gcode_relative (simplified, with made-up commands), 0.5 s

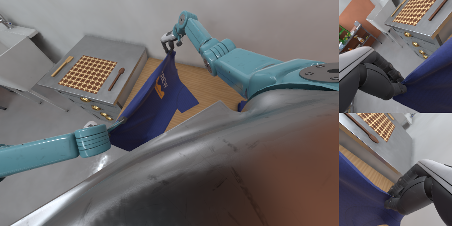R 637 -368 1068, 7 -8 -99, 86 51 2, 1, tips 14 31 125, 21 47 125, 4 48 126. L 322 136 1072, 1 0 -100, -87 -50 0, 0, tips 16 -35 125, 22 -50 126, 6 -51 125. Base. Head -32 65. Camera 71 -32 1551, 37 -22 -90, -52 -85 0

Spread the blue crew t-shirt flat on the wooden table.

T1 G91 G1 X-36.8 Y5.9 Z5.9 A0.9 B0.3 C-4.2 S0.0
T2 G91 G1 X6.0 Y28.9 Z5.6 A0.1 B-0.1 C-4.2 S0.0
